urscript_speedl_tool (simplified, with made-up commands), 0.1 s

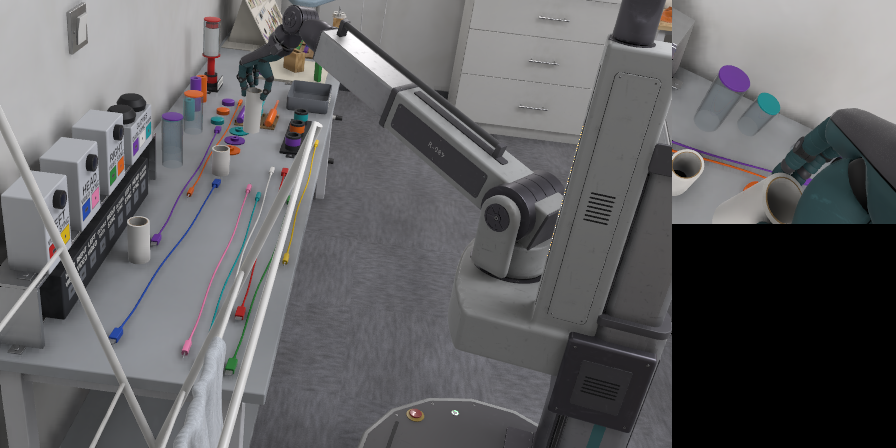R -141 670 1867, 1 100 0, -90 1 43, 36, tips 16 19 122, 21 70 123, 4 70 123, -12 64 120, -28 66 108. Base. Camera 874, 5 48 88, 99 -10 0

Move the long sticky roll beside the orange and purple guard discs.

speedl(in_tool([-0.222, 0.084, 0.001, 0.02, 0.03, 0.18]), a=5)
rq_move(198)
set_thumb([0.000, 0.000, 0.000])
set_index([0.000, 0.000, 0.000])
set_middle([0.000, 0.000, 0.000])
set_ring([0.000, 0.000, 0.000])
set_little([0.000, 0.000, 0.000])
set_base([0.000, 0.000, 0.00])
